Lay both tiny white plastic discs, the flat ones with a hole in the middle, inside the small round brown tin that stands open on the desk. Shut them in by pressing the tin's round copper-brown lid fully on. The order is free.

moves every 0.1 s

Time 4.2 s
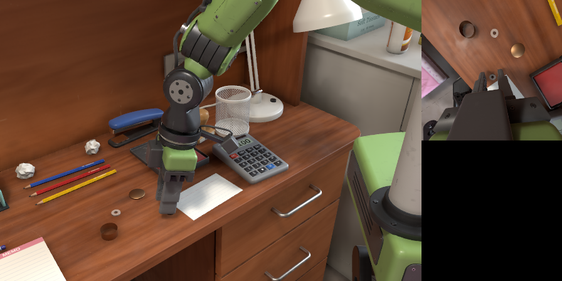C532 R478630398480598494474500596027e524519386

R500509499e495510496
R500506499e497508499
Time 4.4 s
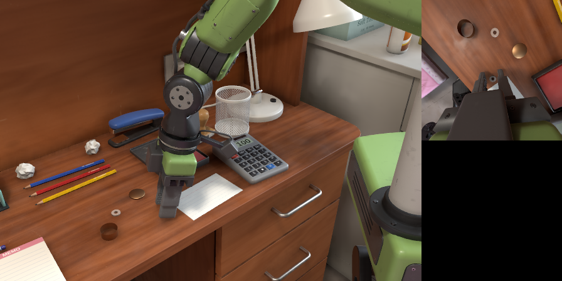C532 R478632398480598494474500596027e522521385

R501504499
hold
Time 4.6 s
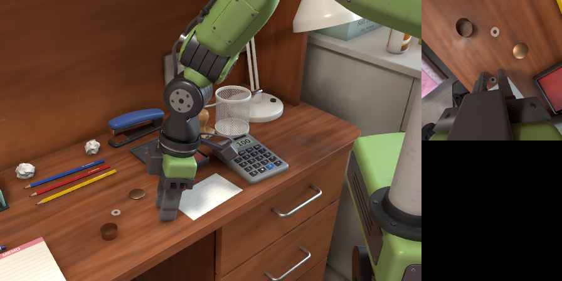C532 R478633398480598494474500596027e522522386

hold
R501499499500500500486
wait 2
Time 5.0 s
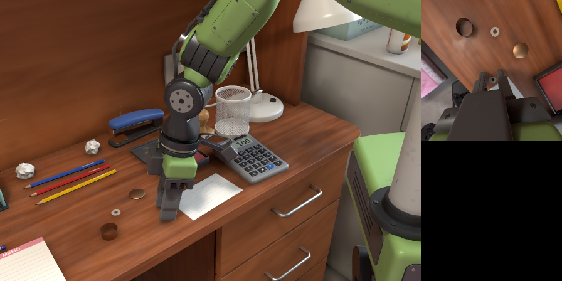C532 R478633398480598494474500596027e522522386

hold
hold
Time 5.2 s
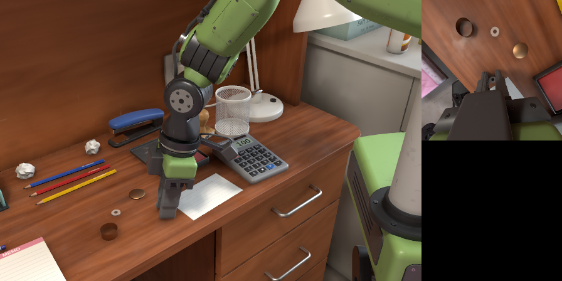C532 R478633398480598494474500596016e522522386

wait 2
R500499500
R500499500500500500497
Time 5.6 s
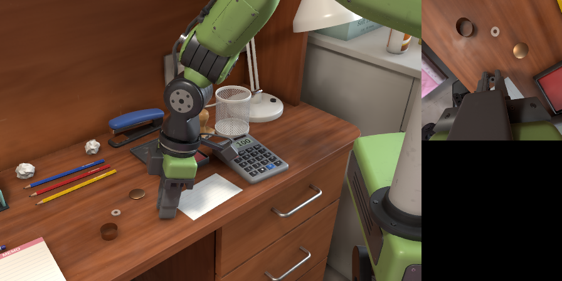C532 R478633398480598494474500596016e522522386

R501499500500500500497
R501499499500500500497
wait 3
